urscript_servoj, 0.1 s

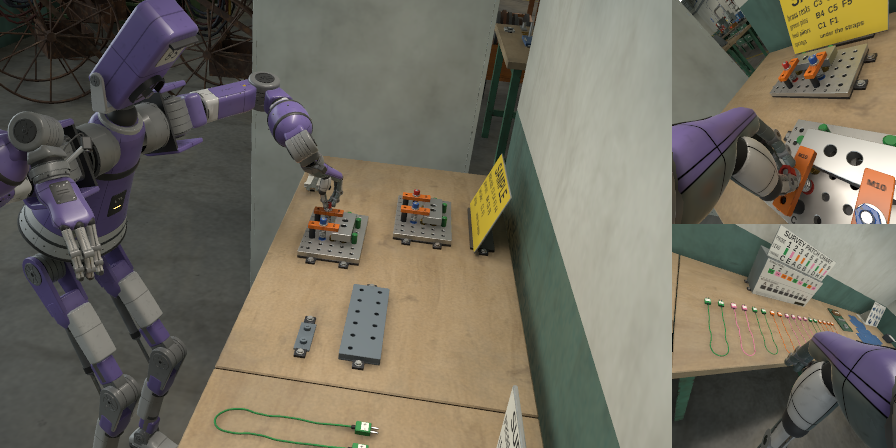R joints 137 93 -70 124 -97 101 -132, 375 -407 318, 0 0 -100, 92 -38 0, 96, tips 15 -12 123, 21 106 124, 4 106 125, -13 107 122. L joints 135 77 -120 119 55 -94 116, 436 422 92, -1 0 -100, -30 -95 0, 9, tips 17 -35 124, 24 -58 125, 6 -60 125, -10 -41 61. Torso joints 427. Base. Camera 1193 -1091 954, -38 79 -48, 88 47 7
servoj([2.3890, 1.6204, -1.2176, 2.1625, -1.7011, 1.7662, -2.3001]) # right
rq_move(0) # right
set_thumb([0.015, -0.012, 0.123]) # right
set_index([0.021, 0.106, 0.124]) # right
set_middle([0.004, 0.106, 0.125]) # right
set_ring([-0.013, 0.107, 0.122]) # right
servoj([2.3637, 1.3422, -2.0944, 2.0782, 0.9573, -1.6448, 2.0222]) # left
rq_move(230) # left
set_thumb([0.017, -0.035, 0.124]) # left
set_index([0.024, -0.058, 0.125]) # left
set_middle([0.006, -0.060, 0.125]) # left
set_ring([-0.010, -0.041, 0.061]) # left
set_torso([0.427])
set_base([0.000, 0.000, 0.0000])

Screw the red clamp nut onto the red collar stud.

servoj([2.3894, 1.6194, -1.2170, 2.1636, -1.7016, 1.7676, -2.2987]) # right
servoj([2.3680, 1.5333, -2.0682, 2.1591, 0.8440, -1.3803, 1.5480]) # left
rq_move(255) # left
set_thumb([0.016, -0.048, 0.120]) # left
set_index([0.023, -0.054, 0.124]) # left
set_middle([0.005, -0.055, 0.123]) # left
set_ring([-0.010, -0.041, 0.058]) # left
set_base([0.000, 0.000, 0.0001])
